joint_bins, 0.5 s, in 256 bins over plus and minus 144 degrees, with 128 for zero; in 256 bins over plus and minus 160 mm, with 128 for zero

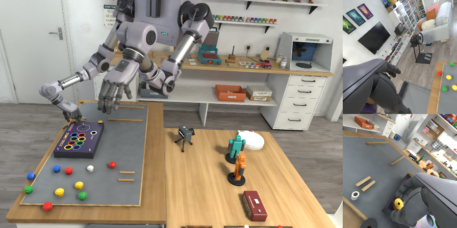R joints 20 16 57 37 -107 -143, 372 -359 952, 0 1 -100, -71 71 0, 30, tips 15 24 124, 23 70 126, 5 69 125, -11 40 66, -27 38 59. L joints 40 -3 105 -3 -108 -1, 589 255 1362, 0 0 -100, -100 0 0, 96, tips 15 12 123, 26 -105 124, 5 -106 125, -16 -106 122, -40 -102 103. Torso joints 747. Base. Camera 1079 794 1723, -73 -48 -48, -58 81 7

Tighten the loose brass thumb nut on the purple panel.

128 128 128 128 128 128 50 128 132 128 127 122 128 128 123 128 128 128 128 128 128 128 128 128 128 128 128 128 255 128 128 128 128 128 128 128 128 128 128 128 128 128 128 128 128 128 128 128
